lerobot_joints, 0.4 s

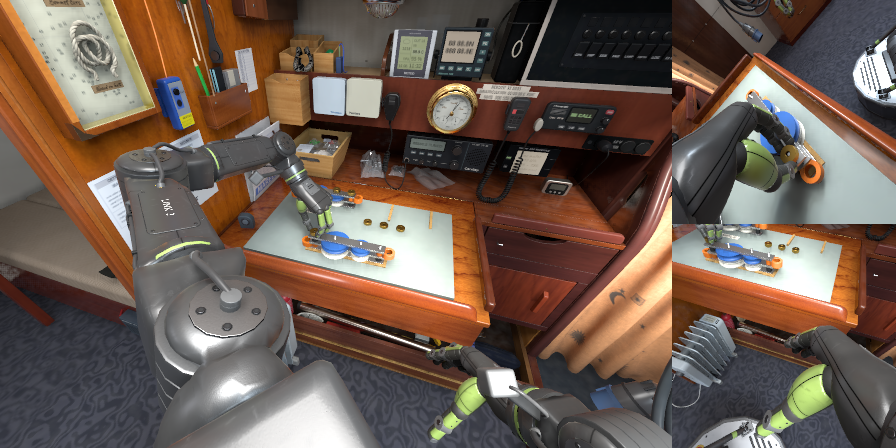R joints 24 -6 -44 120 -146 101 -145, 281 141 63, -42 30 -86, 73 67 -12, 96, tips 15 -12 123, 21 106 124, 4 106 125, -13 107 122, -28 104 102. L joints 72 100 -84 75 134 -81 -96, 294 580 70, 1 -1 -100, -44 90 -1, 17, tips 13 -30 124, 23 -63 125, 6 -62 124, -11 -43 56, -22 -42 50. Torso joints 347. Base. Head 59 38. Camera 64 79 527, 40 67 -62, 86 -51 0
{"right_j1.pos": 24.1, "right_j2.pos": -6.5, "right_j3.pos": -44.1, "right_j4.pos": 119.6, "right_j5.pos": -146.0, "right_j6.pos": 100.9, "right_j7.pos": -144.5, "right_grip.pos": 100, "right_thumb_x.pos": 15.0, "right_thumb_y.pos": -12.0, "right_thumb_z.pos": 123.1, "right_index_x.pos": 21.1, "right_index_y.pos": 105.7, "right_index_z.pos": 124.2, "right_middle_x.pos": 4.0, "right_middle_y.pos": 106.3, "right_middle_z.pos": 125.3, "right_ring_x.pos": -12.5, "right_ring_y.pos": 106.7, "right_ring_z.pos": 121.6, "right_little_x.pos": -28.1, "right_little_y.pos": 104.4, "right_little_z.pos": 102.2, "left_j1.pos": 71.6, "left_j2.pos": 99.7, "left_j3.pos": -83.5, "left_j4.pos": 74.6, "left_j5.pos": 133.9, "left_j6.pos": -81.2, "left_j7.pos": -95.9, "left_grip.pos": 18, "left_thumb_x.pos": 13.5, "left_thumb_y.pos": -30.4, "left_thumb_z.pos": 123.7, "left_index_x.pos": 23.5, "left_index_y.pos": -63.2, "left_index_z.pos": 124.8, "left_middle_x.pos": 5.7, "left_middle_y.pos": -61.9, "left_middle_z.pos": 124.4, "left_ring_x.pos": -10.5, "left_ring_y.pos": -42.9, "left_ring_z.pos": 55.9, "left_little_x.pos": -22.2, "left_little_y.pos": -41.9, "left_little_z.pos": 50.5, "t1.pos": 346.9, "forward.pos": 0.0, "left.pos": 0.0, "turn_left.pos": 0.0, "pan.pos": 59.4, "tilt.pos": 38.5}

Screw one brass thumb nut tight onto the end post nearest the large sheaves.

{"right_j1.pos": 24.1, "right_j2.pos": -6.4, "right_j3.pos": -44.1, "right_j4.pos": 119.6, "right_j5.pos": -146.0, "right_j6.pos": 100.9, "right_j7.pos": -144.5, "right_grip.pos": 100, "right_thumb_x.pos": 14.9, "right_thumb_y.pos": -12.0, "right_thumb_z.pos": 123.1, "right_index_x.pos": 21.1, "right_index_y.pos": 105.6, "right_index_z.pos": 124.2, "right_middle_x.pos": 3.9, "right_middle_y.pos": 106.3, "right_middle_z.pos": 125.3, "right_ring_x.pos": -12.6, "right_ring_y.pos": 106.7, "right_ring_z.pos": 121.6, "right_little_x.pos": -28.2, "right_little_y.pos": 104.3, "right_little_z.pos": 102.2, "left_j1.pos": 70.1, "left_j2.pos": 107.5, "left_j3.pos": -84.0, "left_j4.pos": 85.4, "left_j5.pos": 133.9, "left_j6.pos": -64.9, "left_j7.pos": -77.6, "left_grip.pos": 28, "left_thumb_x.pos": 13.5, "left_thumb_y.pos": -25.3, "left_thumb_z.pos": 123.4, "left_index_x.pos": 23.6, "left_index_y.pos": -68.5, "left_index_z.pos": 124.9, "left_middle_x.pos": 5.7, "left_middle_y.pos": -67.4, "left_middle_z.pos": 124.8, "left_ring_x.pos": -10.7, "left_ring_y.pos": -43.2, "left_ring_z.pos": 55.8, "left_little_x.pos": -21.8, "left_little_y.pos": -41.9, "left_little_z.pos": 50.4, "t1.pos": 346.9, "forward.pos": 0.1, "left.pos": 0.0, "turn_left.pos": 0.0, "pan.pos": 59.4, "tilt.pos": 38.5}
